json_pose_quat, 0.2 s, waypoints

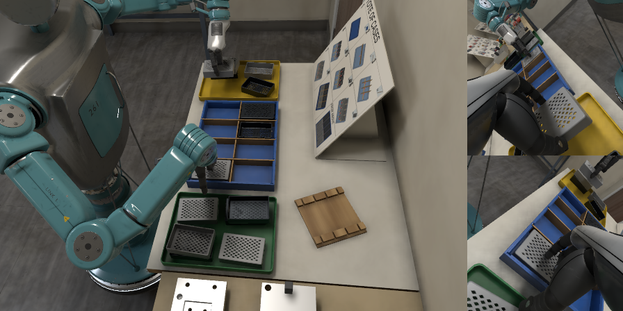R 451 -152 54, 0 -16 -99, 0 99 -16, 51, tips 15 1 125, 15 92 125, 6 44 74. L 430 248 106, 0 -1 -100, -7 100 -1, 38, tips 15 -10 124, 15 -82 125, 6 -45 62. Base. Camera 647 -716 826, -13 63 -76, 99 11 -8
{"right": {"position": [0.451, -0.152, 0.054], "rotation": [0.002, 0.001, 0.997, -0.079], "gripper": 0.051, "thumb": [0.015, 0.001, 0.125], "index": [0.015, 0.092, 0.125], "middle": [0.006, 0.044, 0.074]}, "left": {"position": [0.430, 0.248, 0.106], "rotation": [0.000, 0.035, -0.999, 0.003], "gripper": 0.038, "thumb": [0.015, -0.010, 0.124], "index": [0.015, -0.082, 0.125], "middle": [0.006, -0.045, 0.062]}, "base": [0.000, 0.000, 0.000]}

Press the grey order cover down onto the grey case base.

{"right": {"position": [0.451, -0.153, 0.065], "rotation": [0.000, 0.001, 0.996, -0.089], "gripper": 0.053, "index": [0.015, 0.094, 0.125]}, "left": {"position": [0.437, 0.236, 0.114], "rotation": [-0.005, 0.035, -0.999, 0.038], "gripper": 0.023, "thumb": [0.016, -0.021, 0.123], "index": [0.016, -0.071, 0.124]}}
